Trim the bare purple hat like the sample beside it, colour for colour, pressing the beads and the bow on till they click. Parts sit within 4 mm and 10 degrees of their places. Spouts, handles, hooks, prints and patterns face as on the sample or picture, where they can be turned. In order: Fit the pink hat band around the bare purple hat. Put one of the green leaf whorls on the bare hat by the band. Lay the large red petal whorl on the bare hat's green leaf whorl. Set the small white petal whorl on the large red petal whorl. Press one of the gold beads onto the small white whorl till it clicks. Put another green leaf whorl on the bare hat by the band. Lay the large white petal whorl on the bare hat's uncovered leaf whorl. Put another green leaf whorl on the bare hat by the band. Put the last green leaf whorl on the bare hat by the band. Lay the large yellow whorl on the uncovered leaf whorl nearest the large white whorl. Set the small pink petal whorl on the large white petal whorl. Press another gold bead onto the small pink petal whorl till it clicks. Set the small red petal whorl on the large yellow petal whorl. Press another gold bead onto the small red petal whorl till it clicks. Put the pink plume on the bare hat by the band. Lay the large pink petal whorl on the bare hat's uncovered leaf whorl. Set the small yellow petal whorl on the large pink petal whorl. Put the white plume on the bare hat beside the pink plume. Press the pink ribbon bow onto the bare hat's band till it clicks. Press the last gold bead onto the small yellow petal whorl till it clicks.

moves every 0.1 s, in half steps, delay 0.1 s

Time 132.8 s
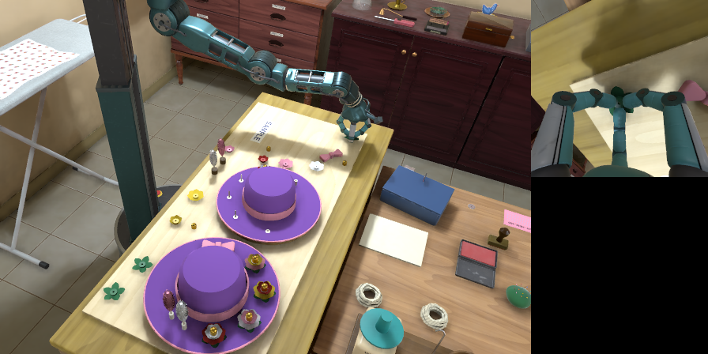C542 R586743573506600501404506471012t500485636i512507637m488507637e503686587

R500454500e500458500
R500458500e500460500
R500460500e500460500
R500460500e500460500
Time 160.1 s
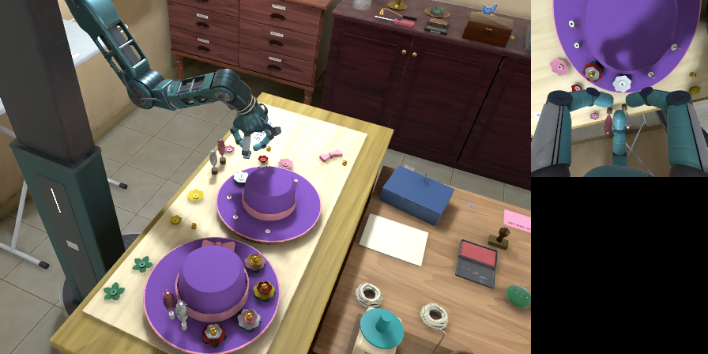C542 R496710504500600499405500467021t500481636i516509636m484509636e423674524

B500500445
B500500439
B500500433
R498500499 B500500427
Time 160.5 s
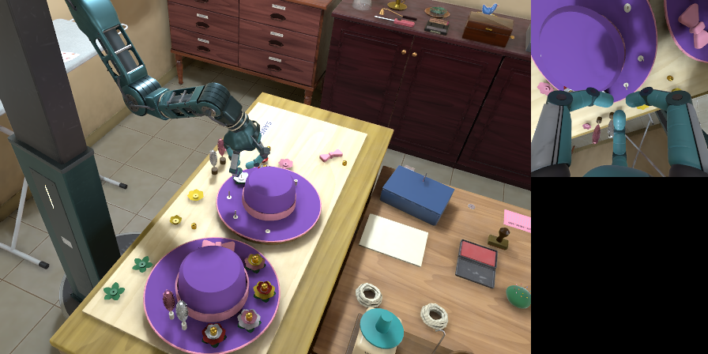C542 R490710483500600500401500483021t500481636i516509636m484509636e421674516

B500500423
B500500420
B500500418
B500500417
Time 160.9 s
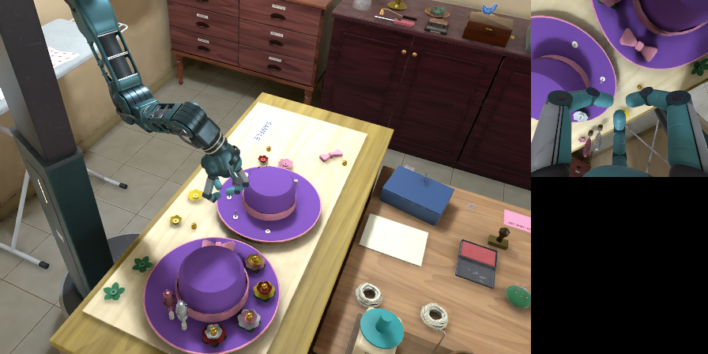C542 R477710457500600500400500506021t500481636i516509636m484509636e418674505

B500500418
B500500420
B500500423
B500500426
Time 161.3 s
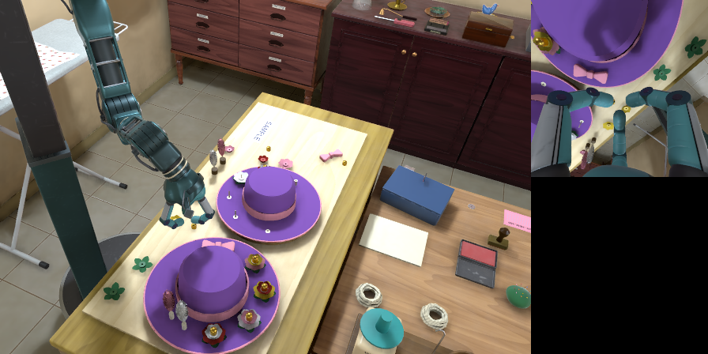C542 R457710434500600500405500530021t500481636i516509636m484509636e411674494

B500500431
B500500437
B500500444
B500500451
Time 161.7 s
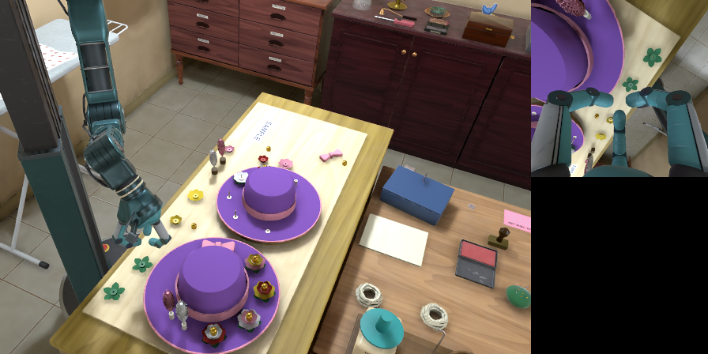C542 R435710418500600500413500549021t500481636i516509636m484509636e403674487

R502500501 B500500460
B500500469
B500500478
R502498501 B500500487
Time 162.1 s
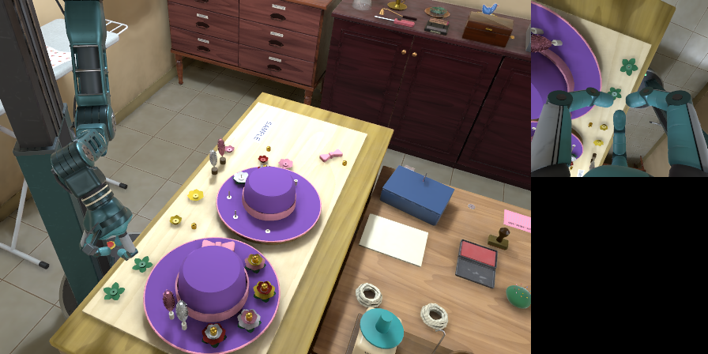C542 R421710411500600500420500560021t500481636i516509636m484509636e398674483

R503498502
hold
hold
hold
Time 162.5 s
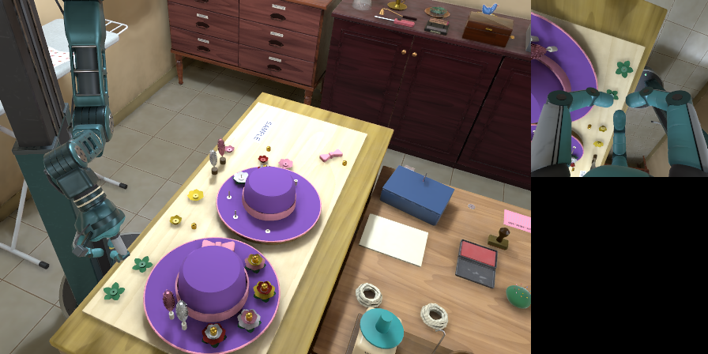C542 R419710410500600500421500562021t500481636i516509636m484509636e397674483

hold
R498516499
R496536499
R491562498500502500500
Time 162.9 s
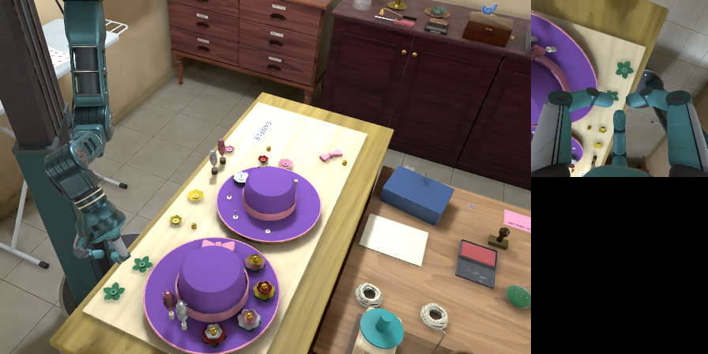C542 R419712410500600500421500561021t500481636i516509636m484509636e397675483

R491580496
R488590496500502500500
R488588496500502500500
R490572497
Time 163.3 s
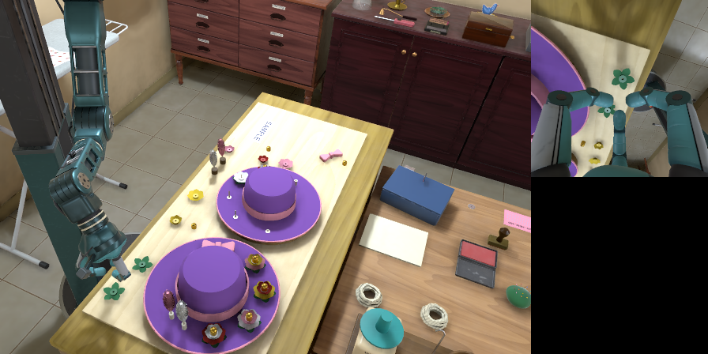C542 R417730409500600501422499563021t500481636i516509636m484509636e396676485

R492550497498502499500
R497524498
hold
hold
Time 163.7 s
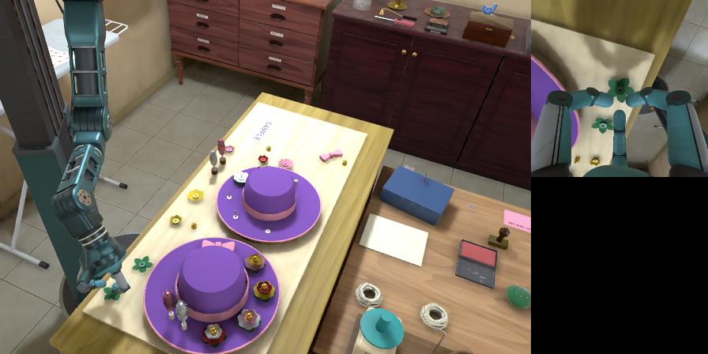C542 R416739408500600500423500563021t500481636i516509636m484509636e395676485

hold
hold
R500522500
R498542499
R498544499
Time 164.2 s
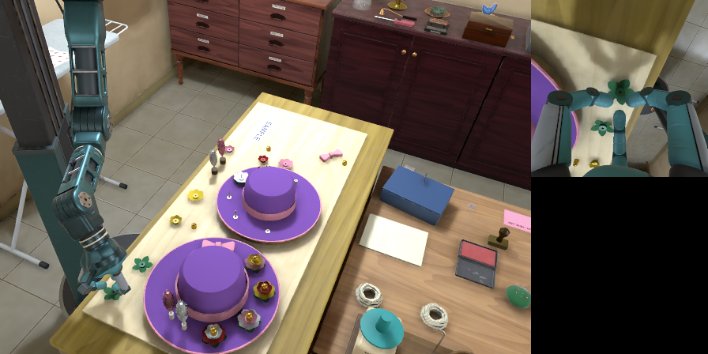C542 R416742409500600500423500563021t500481636i516509636m484509636e395676485

R498534499
R498520499
R500506500
hold
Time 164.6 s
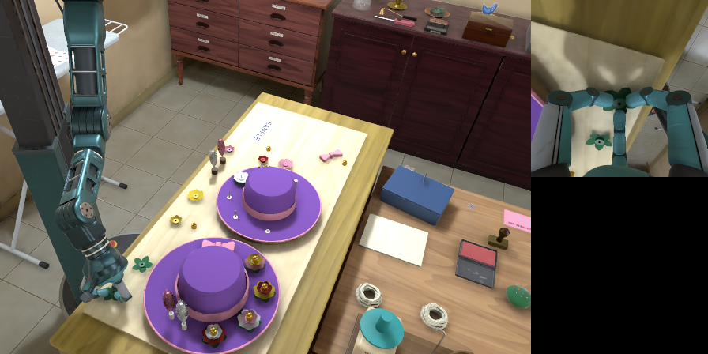C542 R415748408500600500423500563021t500481636i516509636m484509636e395675483

hold
hold
Rt500503500i498499500m502499500
Rt500505500i496498500m504498500
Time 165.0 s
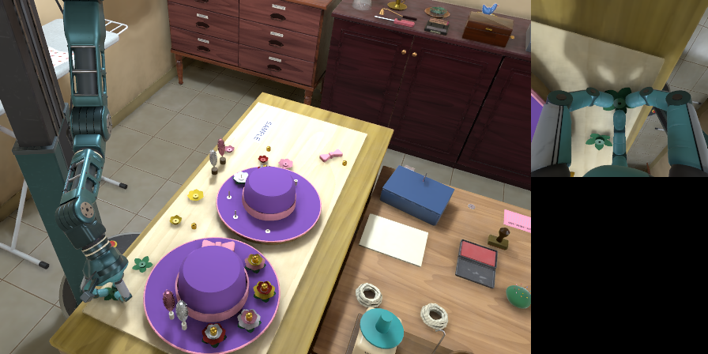C542 R415748408500600500423500563021t500481636i516509636m484509636e396675484

hold
Rt500504500i496498500m504498500
Rt500504500i496498500m504498500
Rt500499500i499500500m501500500
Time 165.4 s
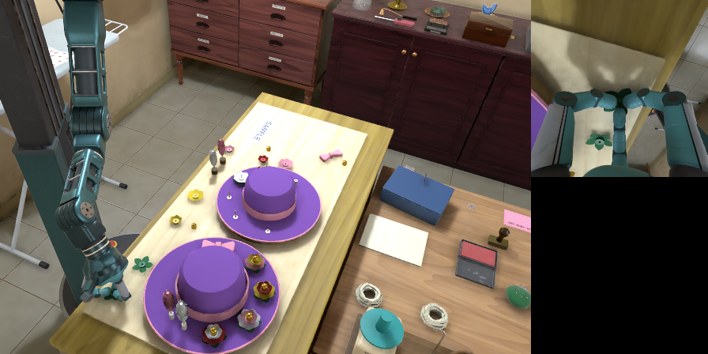C542 R415748408500600500423500563012t500486636i513507637m487507637e395675484

Rt500501498i497498497m503498497
Rt500503497i495497495m506497495
Rt500505497i493496495m507496495
hold
